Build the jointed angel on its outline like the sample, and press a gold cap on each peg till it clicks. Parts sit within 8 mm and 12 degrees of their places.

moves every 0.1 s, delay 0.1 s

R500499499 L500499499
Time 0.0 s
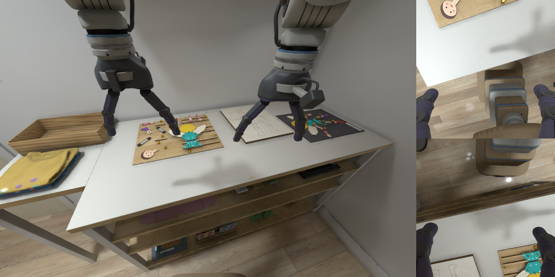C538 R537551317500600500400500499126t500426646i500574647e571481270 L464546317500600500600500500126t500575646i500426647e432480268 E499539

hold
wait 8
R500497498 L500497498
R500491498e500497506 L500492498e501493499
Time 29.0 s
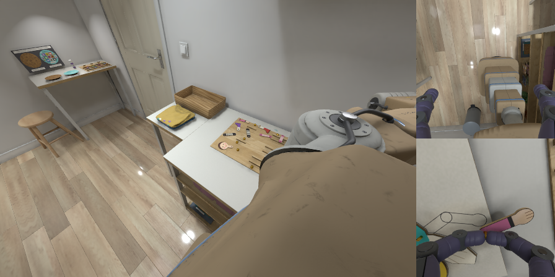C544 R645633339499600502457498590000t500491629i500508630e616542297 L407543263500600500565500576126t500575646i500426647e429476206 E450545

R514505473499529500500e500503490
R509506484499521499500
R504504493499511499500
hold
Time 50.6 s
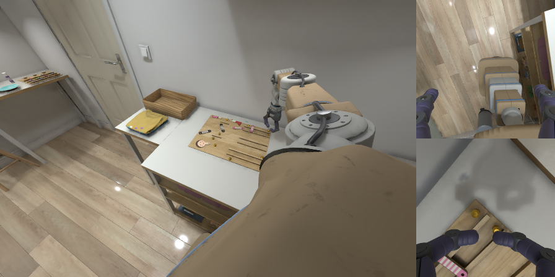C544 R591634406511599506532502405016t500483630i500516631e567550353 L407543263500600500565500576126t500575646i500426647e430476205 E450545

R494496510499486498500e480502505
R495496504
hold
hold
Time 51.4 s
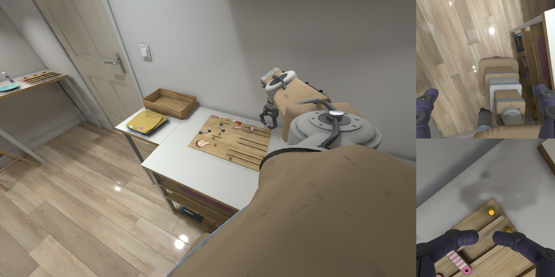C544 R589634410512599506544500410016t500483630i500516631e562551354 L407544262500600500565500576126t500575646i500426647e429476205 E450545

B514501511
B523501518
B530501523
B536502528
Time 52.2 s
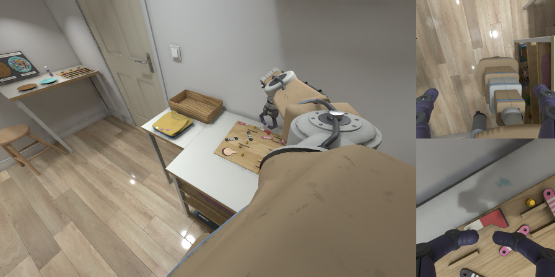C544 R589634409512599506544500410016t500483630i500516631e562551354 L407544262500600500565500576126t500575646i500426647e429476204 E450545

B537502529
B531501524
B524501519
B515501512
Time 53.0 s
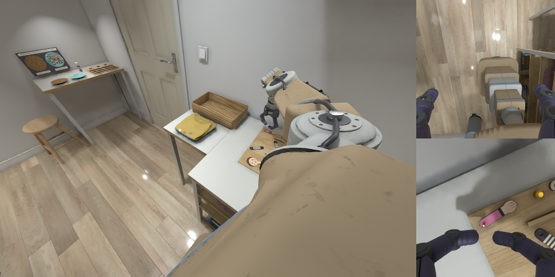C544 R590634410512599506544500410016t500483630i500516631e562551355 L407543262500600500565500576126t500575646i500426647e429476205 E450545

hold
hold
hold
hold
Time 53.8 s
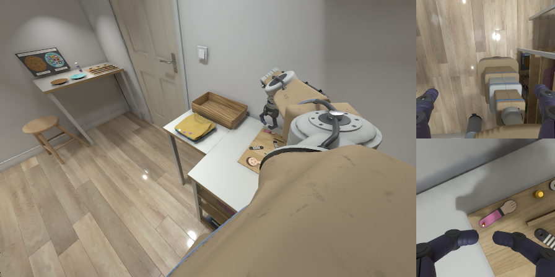C544 R589635410512599506544500410016t500483630i500516631e562552354 L407544262500600500565500576126t500575646i500426647e429476205 E450545

R499508498
R498509498
R499510499
R501511498
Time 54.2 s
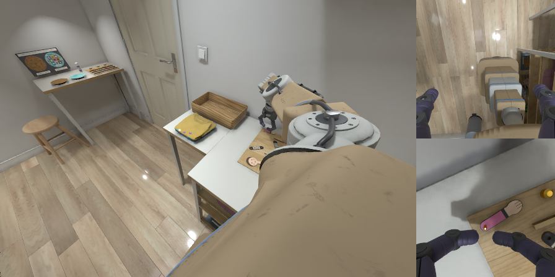C544 R589640410512599506544500410016t500483630i500516631e561555354 L407544262500600500565500576126t500575646i500426647e429476205 E450545

R501510498
R501507498
R501503498
hold
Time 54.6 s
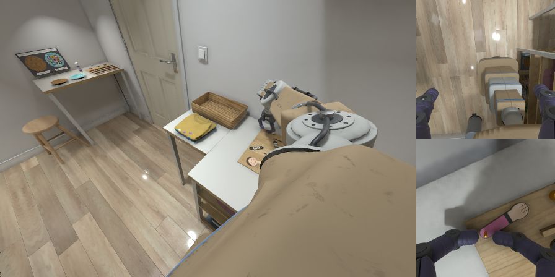C544 R589644410512599506544500410016t500483630i500516631e560558353 L407544262500600500565500576126t500575646i500426647e429476205 E450545

hold
hold
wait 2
R499496496
R499496495
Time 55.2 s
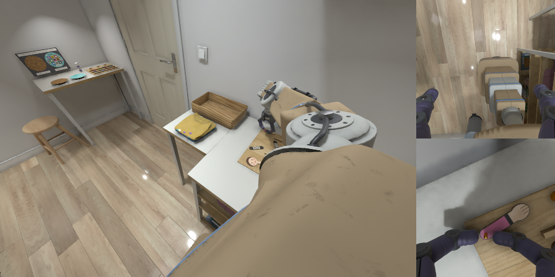C544 R589644410512599506544500410016t500483630i500516631e561558353 L407544262500600500565500576126t500575646i500426647e429476205 E450545

hold
hold
hold
R500499497t500505500i500495500
hold
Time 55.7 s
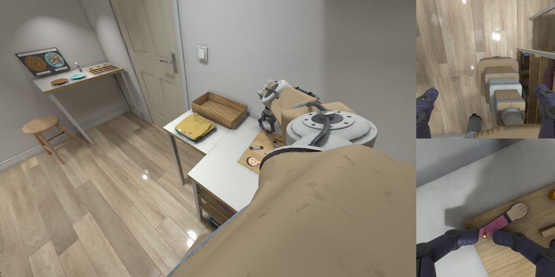C544 R589644410512599506544500410016t500484630i500516631e561558353 L407544262500600500565500576126t500575646i500426647e429476205 E450545

R500499497i500495500
R500498498t500504500i500495500
Ri500495500
Rt500503500i500495500
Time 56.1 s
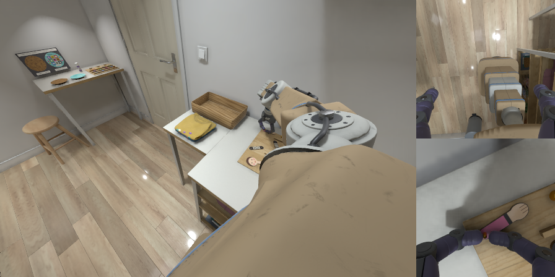C544 R590644410512599506544500410004t500490630i500510631e561558353 L407544262500600500565500576126t500575646i500426647e429476205 E450545

Rt500499499i500499499
Rt500505495i500490493
R500498497t500512491i500481486
Ri500481486
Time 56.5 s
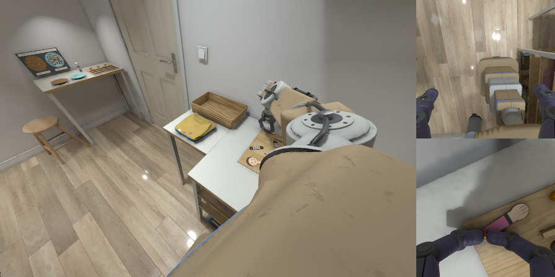C544 R590644410512599506544500410000t500490629i500507629e561558353 L407544263500600500565500576126t500575646i500426647e429476205 E450545

Rt500509495i500486492
Rt500507497i500489494
R500496497
R500488497t500507496
R501479496501501500500
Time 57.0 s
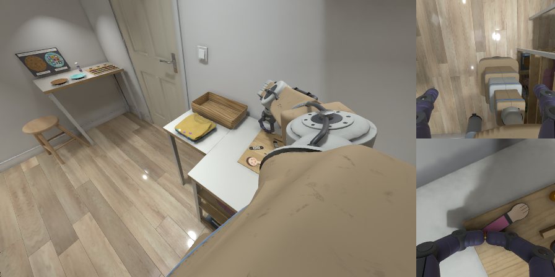C544 R590643410512599506544500410000t500491629i500507630e561557353 L407544262500600500565500576126t500575646i500426647e429476205 E450545

R505475493501505500500
R511476487500512500500
R519483479499521501500t500508495i500486491
R528490473499530501500i500487492
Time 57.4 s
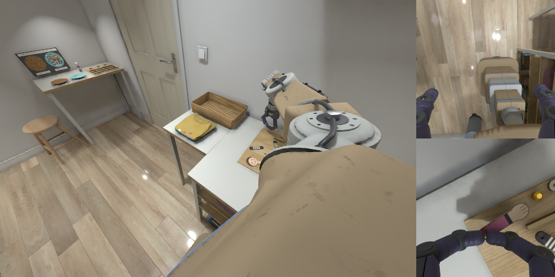C544 R592635409513599506536501407000t500491629i500507630e563552354 L407544262500600500565500576126t500575646i500426647e429476205 E450545

R532495470499536501500t500507496i500488493e518499494
R532497470500538500500
R531498471500538499500t500507495i500487491
R527498474500535499500t500509494i500485490
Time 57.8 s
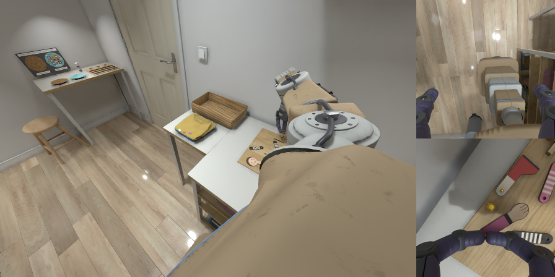C544 R607633396512599498480501402000t500491629i500507630e572551351 L407544262500600500565500576126t500575646i500426647e429476205 E450545

R520497479499527499500t500511492i500482487
R514498484499518499500t500513491i500480485
R507498490500510499500t500512492i500481486
Rt500508495i500485491
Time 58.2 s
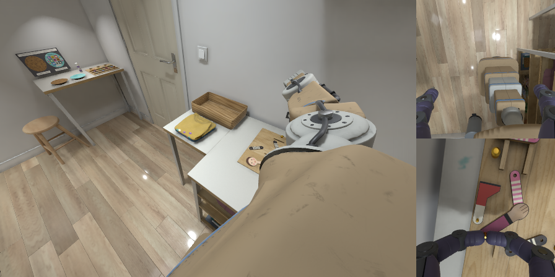C544 R615633389512599493446500416000t500491629i500507630e575552349 L407544263500600500565500576126t500575646i500426647e429476205 E450545

R499498497i500486491
hold
Rt500507496i500488492
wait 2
R499499497
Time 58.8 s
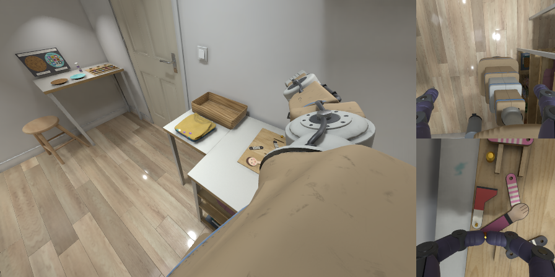C544 R615633389512599493445501416000t500491629i500507630e575552349 L407544263500600500565500576126t500575646i500426647e429476205 E450545

hold
hold
hold
B497500495
B487502482
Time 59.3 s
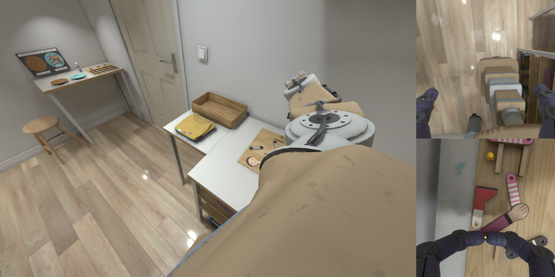C544 R615633389512599493446501416000t500491629i500507630e576552349 L407544263500600500565500576126t500575646i500426647e429476205 E450545

B474505464
B464507449
B458508441
B458508442
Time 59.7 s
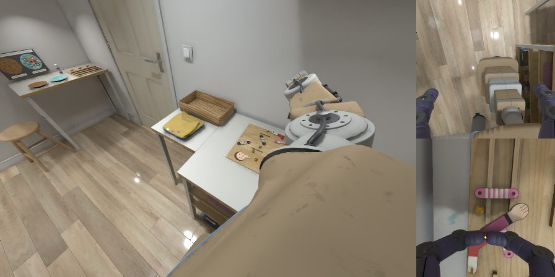C544 R616633388512599493445501416000t500491629i500507630e581551345 L408544262500600500565500576126t500575646i500426647e431476203 E450545

B465506451
B476504465
B488502482
B491499487
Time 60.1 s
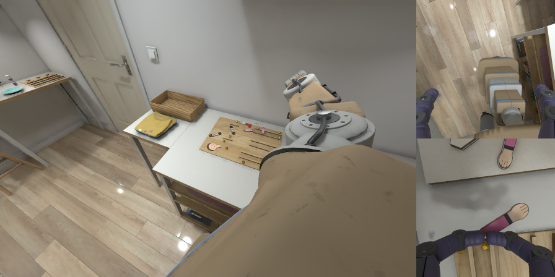C544 R615633390512599493446501416000t500491629i500507630e574552350 L406544263500600500565500576126t500575646i500426647e428476206 E450545

B482495475
B469492457
B460490445
B457489441
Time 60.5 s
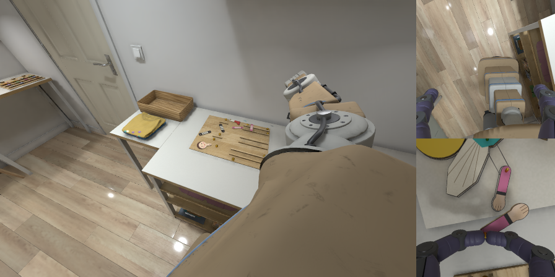C545 R617633388513599492446501416000t500491629i500507630e583551345 L408544262500600499565500576126t500575646i500426647e433475204 E450545

B459490444
B467492455
B480495472
hold
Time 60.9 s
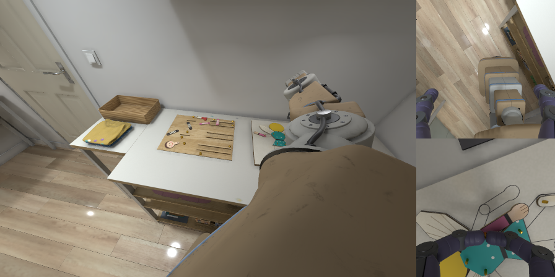C544 R614633389512599493445500416000t500491629i500507630e574552350 L406543262500600500565500576126t500575646i500426647e427476205 E450545

hold
hold
hold
hold
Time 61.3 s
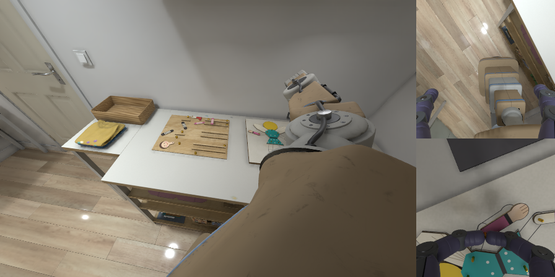C544 R615633389513599493446501416000t500491629i500507630e576552349 L407544263500600500565500576126t500575646i500426647e429476205 E450545

hold
R499498497
hold
hold
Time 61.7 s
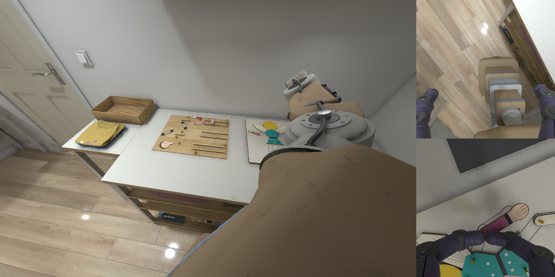C544 R615633389512599493446501416000t500491629i500507630e575552349 L407544263500600500565500576126t500575646i500426647e429476205 E450545

hold
R499501499
R497504500500499500500
R496506501500498500500
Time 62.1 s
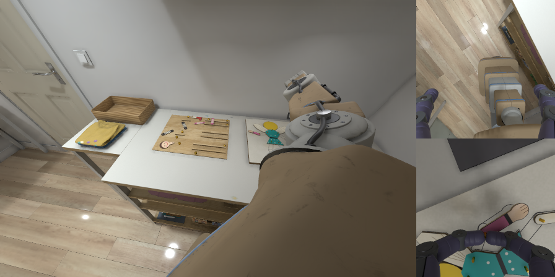C544 R615634390512599493446500416000t500491629i500507630e575552349 L407544263500600500565500576126t500575646i500426647e429476205 E450545

R496507502500498501500
R497509500
R499511498
R500511498
